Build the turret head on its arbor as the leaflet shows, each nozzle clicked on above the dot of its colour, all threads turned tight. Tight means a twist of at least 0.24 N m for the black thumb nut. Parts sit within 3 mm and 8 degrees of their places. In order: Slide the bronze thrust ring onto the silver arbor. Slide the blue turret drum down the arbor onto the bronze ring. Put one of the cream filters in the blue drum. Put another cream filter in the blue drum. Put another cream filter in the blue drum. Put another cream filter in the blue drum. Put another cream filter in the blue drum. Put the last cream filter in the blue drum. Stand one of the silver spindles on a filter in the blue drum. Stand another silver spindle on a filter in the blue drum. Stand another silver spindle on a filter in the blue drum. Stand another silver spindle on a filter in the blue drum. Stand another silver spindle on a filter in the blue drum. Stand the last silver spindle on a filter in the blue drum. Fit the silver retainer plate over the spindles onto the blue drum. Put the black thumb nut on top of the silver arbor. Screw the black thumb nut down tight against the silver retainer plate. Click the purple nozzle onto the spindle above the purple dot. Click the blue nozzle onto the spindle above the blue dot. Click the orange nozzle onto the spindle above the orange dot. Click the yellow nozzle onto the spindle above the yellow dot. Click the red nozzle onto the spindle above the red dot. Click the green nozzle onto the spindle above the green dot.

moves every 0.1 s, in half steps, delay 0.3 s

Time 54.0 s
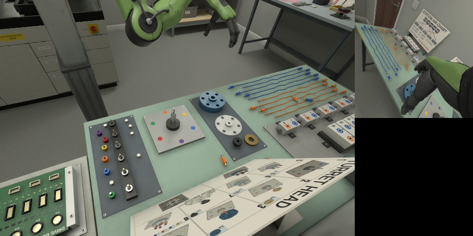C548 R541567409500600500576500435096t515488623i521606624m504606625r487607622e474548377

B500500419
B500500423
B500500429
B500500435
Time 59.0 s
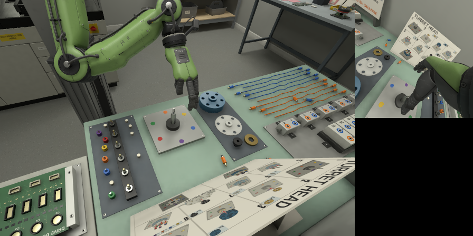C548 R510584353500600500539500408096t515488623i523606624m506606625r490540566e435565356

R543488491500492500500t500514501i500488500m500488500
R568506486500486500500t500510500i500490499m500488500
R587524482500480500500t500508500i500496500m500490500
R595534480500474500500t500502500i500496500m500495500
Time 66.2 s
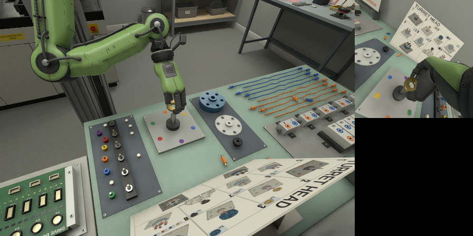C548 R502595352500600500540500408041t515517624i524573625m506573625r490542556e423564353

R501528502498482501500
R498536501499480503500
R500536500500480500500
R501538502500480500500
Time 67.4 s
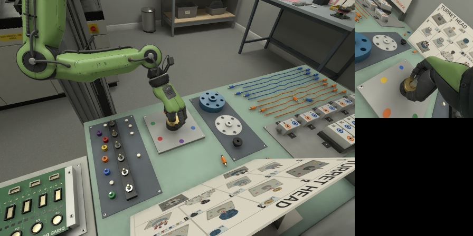C548 R502615352499600500569500427041t515517624i524573625m506573625r490542556e412564355

hold
R500502500t500509499i499496500m500495499
Rt500501500i500500501m500499500
Rt500499500i500501500m500502500
R500498500500502500500t500497500i500502500m500503500
R500478500500510500500t500496500i500504499m500504500
R500454500500520500500
R500434500500530500500t500499500i500504500m500503500r500499501
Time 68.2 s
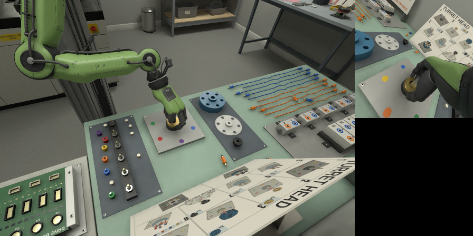C548 R502615352500600500570500428044t515516624i524574626m506575625r490542556e412564355

R500424500498536501500r500499505
R501422502499536503500t500501500r500499505
R501428502501534502500r500499506
R500446500500526500500r500499505
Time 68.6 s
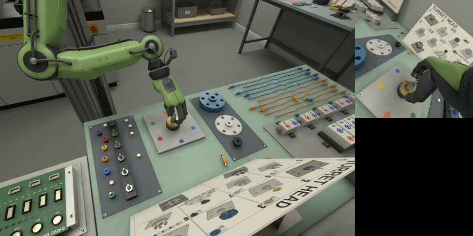C548 R502603352500600500554500416052t515513624i524579626m506579626r490542558e417564353

R499466498500516500500r500499504
R499484498
Rr500500501
hold
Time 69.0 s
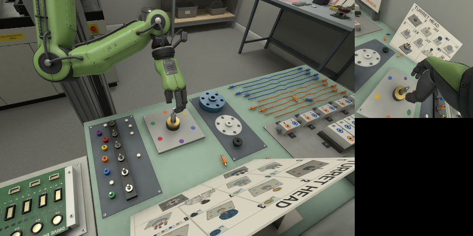C548 R502592352500600500538500408051t515513624i524580626m506580626r490540564e424564353

hold
R500500500500502500500 B500500505
B500500518
R501500502500500500500 B500500536
B500500552
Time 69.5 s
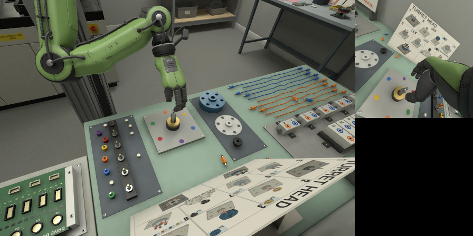C548 R503591352500600500537500407051t515513624i524580626m506580626r490540566e426564353

B500500562
B500500566
R501498502 B500500562
B500500552
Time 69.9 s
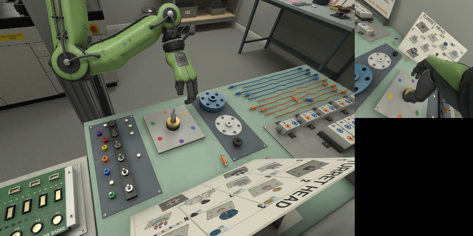C548 R512591363500600500547500412051t515513624i524580626m506580626r490540566e434564355

R500500500 B500500535
R498500499 B500500516
hold
R498500498
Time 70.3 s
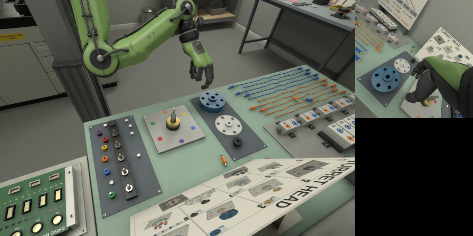C548 R526591383500600500562500421051t515513624i524580626m506580626r490540566e452564362

hold
hold
R500500500
hold
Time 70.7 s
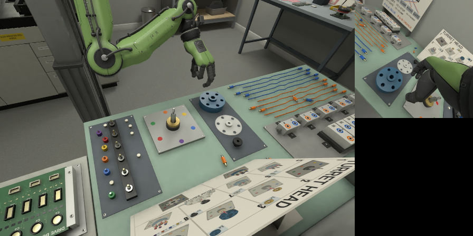C548 R526591383500600500562500422051t515513624i524580626m506580626r490540566e452564362

hold
hold
hold
R507490503500502500500t500503500i499498500m500499500
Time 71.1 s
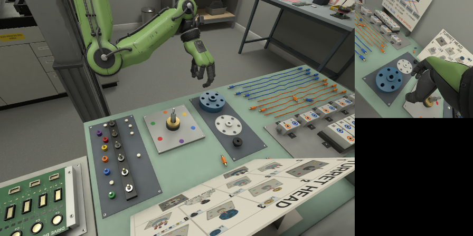C548 R526591383500600499562500421051t515513624i524580626m506580626r490540566e452564362

R517482502500504500500t500508499i499496499m500496499r500500499
R532498507500494500500t500503500i500498500m500498500r501500500
R547526509500478500500t500509499i500495499m500495499r500500498
R558552511500468500500t500498500i500501500m500501500r500500501
R560566511500464500500i500501500m500501500
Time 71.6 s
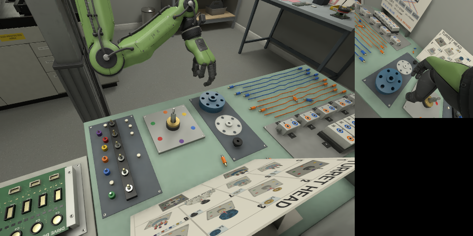C548 R527589383500600500561500421047t515516624i523578625m506578625r490540566e454564363

R549570509501468498500
R534564506501474498500
R517548504501482498500
R506530501500490498500
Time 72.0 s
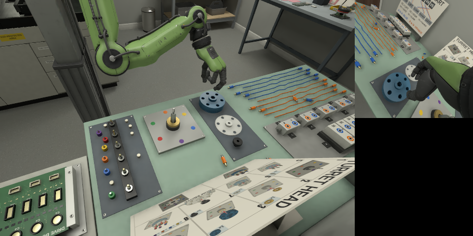C548 R538598385499600500575501434043t515519624i524577625m506577625r490540566e456567367

R500514500
R500504500500498500500
hold
hold
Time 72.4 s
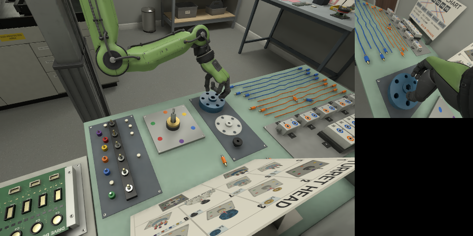C548 R543609386500600500584500445045t515517624i524577625m506577625r490540566e454569370

hold
hold
hold
R498498500
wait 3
R500514500500496500500
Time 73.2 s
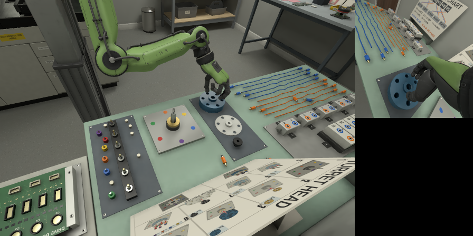C548 R543609386500600500584500445045t515517624i524577625m506577625r490540566e454569370

R500528500500494500500
R500530500500494500500
R500520500500494500500
R500510502
hold
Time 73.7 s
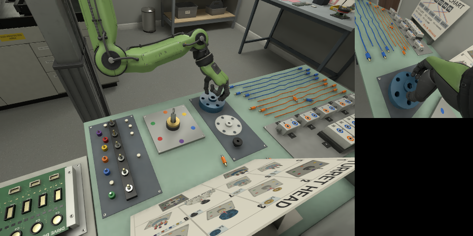C548 R543611386500600500585500447045t515517624i524577625m506577625r490540566e453569370

R500500500
hold
Rt500504500i500496500m500496500
Rt500505500i500495500m500495500
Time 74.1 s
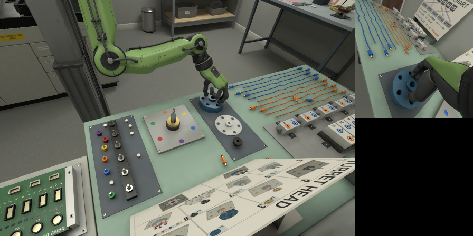C548 R543614386500600500586500450045t515517624i524577625m506577625r490540566e452570370

hold
Rt500504500i500495500m500495500
Rt500503500i500496500m500495500
Rt500503500i500496500
Rt500498500i500496500m500495500
Rt499500500i500500501m500499500
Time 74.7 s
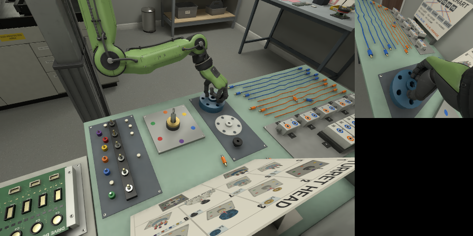C548 R543614386500600500586500450034t515522624i524571625m506571625r490540566e452570370

Rt501511498i499496499m500496498r500500499
Rt502522494i499491497m499491496r500500497
R498496500t503528491i498487495m499487495
R499470502500508500500r500500497
R497438503500516500500t502526492i498486496m500487495r500500497
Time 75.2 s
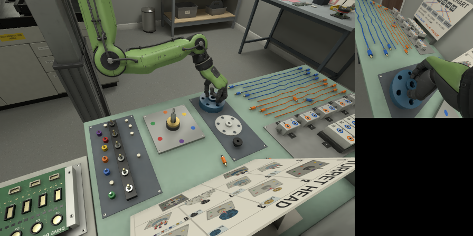C548 R543614386500600500586500450030t515523624i523568626m506567625r490540566e452569370

R486406509500522498500
R471388517500522498500r500500497
R456392523500516500500
R449408526500510500500r500501497
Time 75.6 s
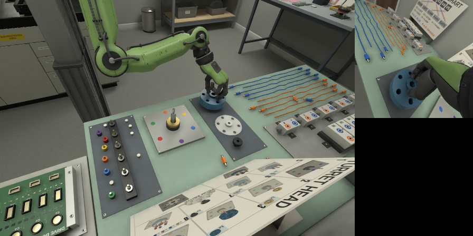C548 R542604386500600500581500441027t515525624i524568625m506567625r490540561e455568369

R452442523500502500500
R465468518
R480488511500496502500r500501498
R493494506
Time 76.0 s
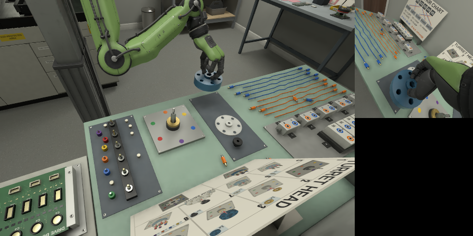C548 R532586391501600500576499435027t515525624i524568625m506567625r490541558e456567367

hold
hold
hold
hold
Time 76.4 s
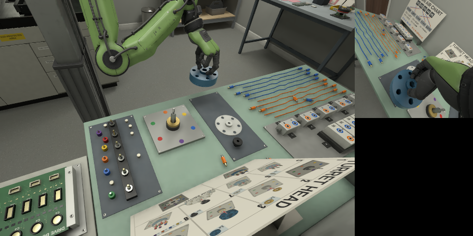C548 R530585392500600500577500436027t515525624i524568625m506567625r490542556e455567367

R499496502
hold
R499496502
hold
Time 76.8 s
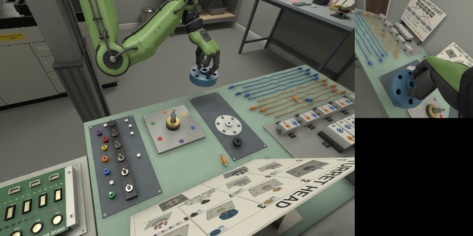C548 R530585392500600500577500436027t515525624i524568625m506567625r490542556e455567368

hold
Rt501527491r500501500 B500500497
B500500490
B500500478
B500500466
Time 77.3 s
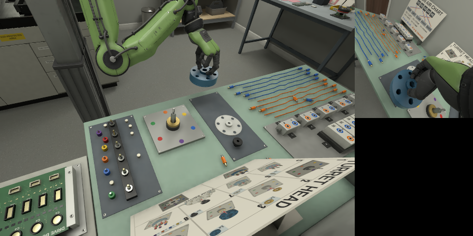C548 R530586392500600500577500436027t515525624i524568625m506567625r490542556e455567368

R496496499 B500500454
B500500444
B500500436
B500500430
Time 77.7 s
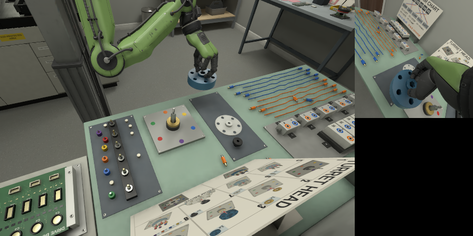C548 R527586385500600500574500432027t514525624i524567625m506567625r490543556e451567365

B500500424
R498496501500502500500 B500500421
B500500418
B500500418
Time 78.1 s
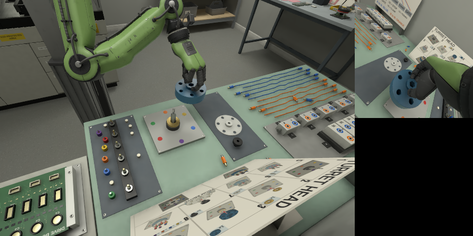C548 R514586365500600500560500420027t514525624i524567625m506567625r490543556e436567359

B500500420
B500500423
R500494503 B500500428
B500500435
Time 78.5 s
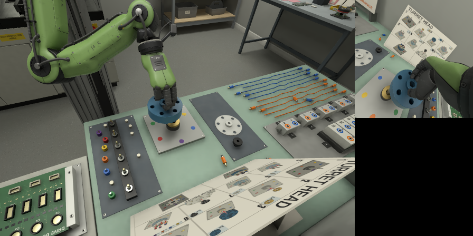C548 R492586343500600500539500408027t514525624i524567625m506567625r490543556e415567356

B500500444
B500500453
B500500464
B500500475
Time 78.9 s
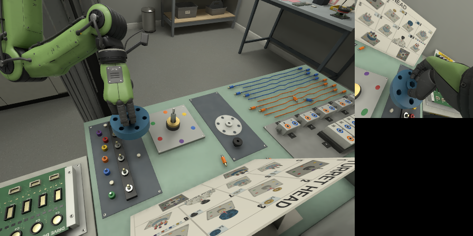C548 R466586327500600500517500401027t514525624i524567625m506567625r490543556e392567357

R503494502500498500500 B500500487
hold
hold
R502496504
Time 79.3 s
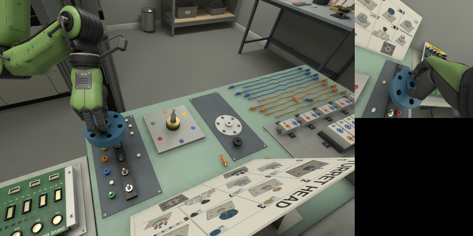C548 R454586323500600500508500400027t514525624i524567625m506567625r490543556e385567359

R501496503
hold
hold
R501492503
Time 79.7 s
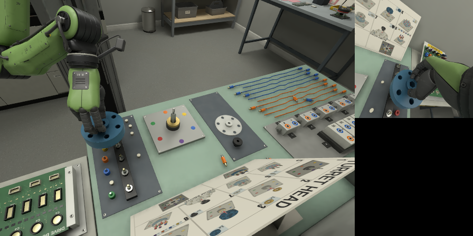C548 R455586323500600500508500400027t514525624i524567625m506567625r490543556e385567359

R508480507500496500500
R518466513500492500500
R532468521500482500500
R542480528500470500500
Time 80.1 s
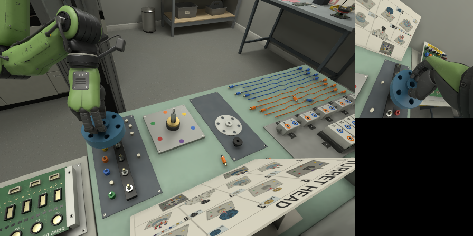C548 R455585323500600500508500400027t514525624i524567625m506567625r490543556e386567359

R549490532500462500500
R550494533500462500500
R552496534500462500500
R554498538501462498500
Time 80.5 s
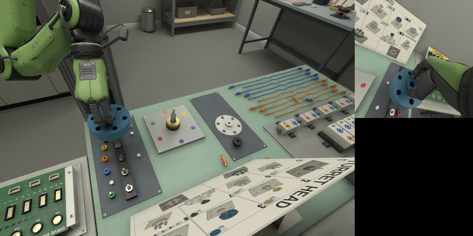C548 R462581327500600500524500403027t514525624i524567625m506567625r490543556e393571362

R558500540499462497500
R560500541499462497500
R563502543500462500500
R565502544500462500500
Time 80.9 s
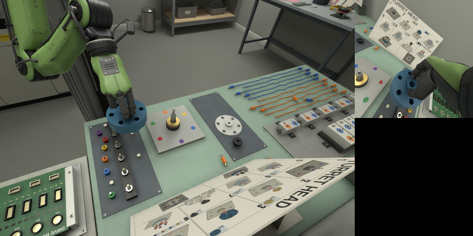C548 R471581333499600500547501412027t514525624i524567625m506567625r490543556e400574368

R568500546501464498500
R570502547501464498500
R572506548500464500500
R568512546500466500500
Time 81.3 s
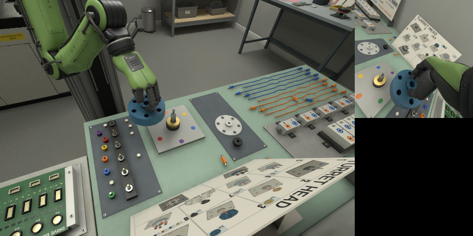C548 R485582342499600500572500430027t514525624i524567625m506567625r490543556e414578380

R549516534500476500500
R529516522499486497500
R510508511
hold
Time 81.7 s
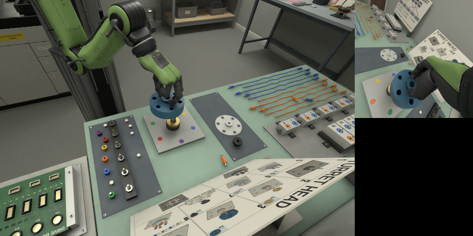C548 R500585351499600500587501450027t514525624i524567625m506567625r490543556e425578389

R499504502t502510497i499493499m500493499
hold
Rt499487507i502504503m500503505r500497510
Rt499489506i502502502m500502504
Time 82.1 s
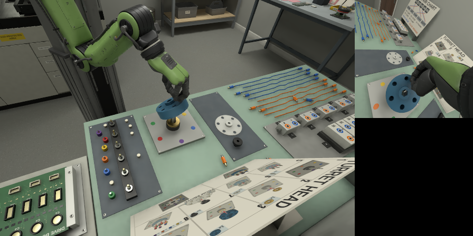C548 R502586352501600500589499453000t515547617i522556622m506555620r490543556e426578391

Rt499493505i501501502m500500503
Rt500501502i500497501m500496501
Rt500504500i500496500m500495500
Rt500505500i500494500m500496500
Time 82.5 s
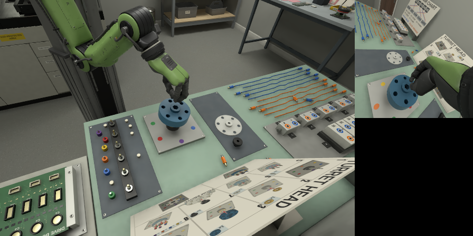C548 R502587352501600500588499453003t515539623i523558625m506556625r490540564e425578391

Rt501504499i500497499m500498499
Rt502515494i498493497m500493496r500500498
Rt503524489i497489495m499488493r500500497
Rt503523490r500500497
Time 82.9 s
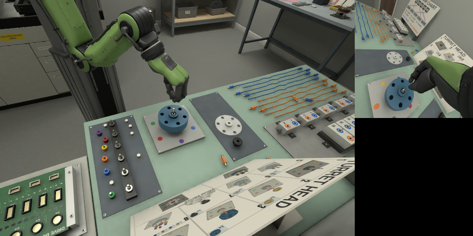C548 R502587353501600500588500453000t515541624i524554626m506552626r490540566e425578391

Rt502517493i499492497m499491495r500500498
Rt501508497i500502501m499492494
Rt499484503i500521504m499486480
Rt497459503i496540502m500489464r500500502
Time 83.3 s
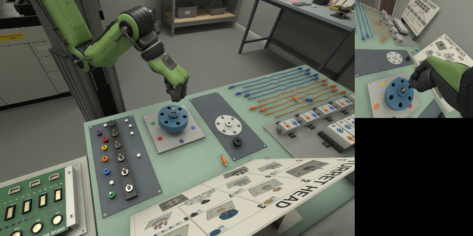C548 R502587353501600500588500453000t515546623i523552625m505550624r490540563e425578391

Rt497449501i494545498m501498460r500500503
Rt499464499i495531496m501507471r500500503
Rt502479497i495517496m501506487r500500502
Rt502487497m500503495
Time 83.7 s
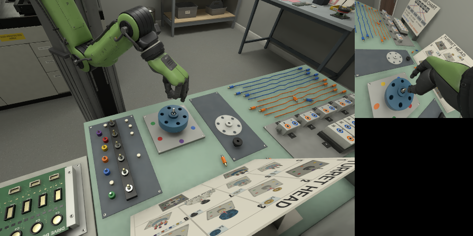C548 R502587353501600500588500453023t514521627i522581629m505537595r490540563e425578391

Rt501492498m500500499
hold
hold
hold
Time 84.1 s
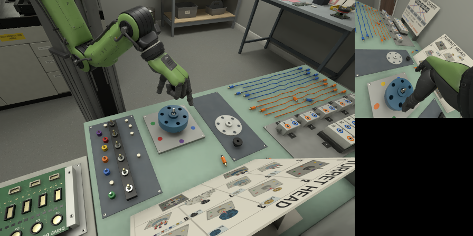C548 R502587352501600500588500453069t515490624i516604624m506544575r490540566e425578391

R495486492500504500500t500505501i499495501
R488476486500510500500t500512501i499488501
R477480472501520498500t500513501i500488500
R469496463504530498500t500513500i500492499
R463508457507536497500t500512500i500491499
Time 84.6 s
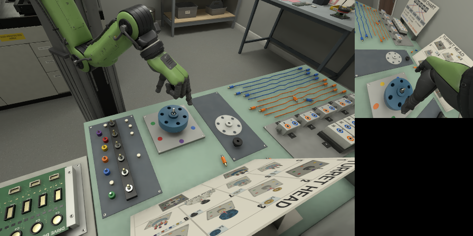C548 R501585351501600500588499452066t515491624i515600626m506543575r490540566e425578390

R461514456508538495500t500513500i500487500
R465516458506538494500t500513500i500487500
R465518460507536492500t500511500i500488500
R465518460505536491500t500509500i500488500
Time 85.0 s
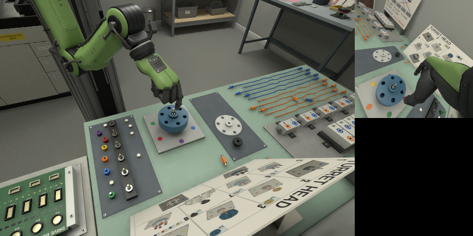C548 R494585343504600504573500431039t515509624i515583625m506543575r490540566e418578382

R462518458505536491500t500508500i500490500
R463516457505536491500t500509500i500495500
R461518456505536491500t500501500i500498500
R461518456503536490500t500509498i501488497m500500498r500500498
